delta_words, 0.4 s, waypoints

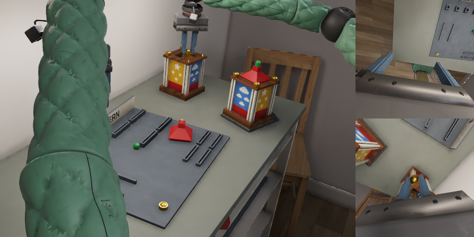R 78 493 1395, 0 100 0, -97 0 -24, 21. L -144 369 664, 0 100 0, 52 0 85, 110. Base. Camera 709, 4 48 87, 100 -8 0

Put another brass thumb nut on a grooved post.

R right 37 up 16 away 69 ccw 26 close 5 L right 0
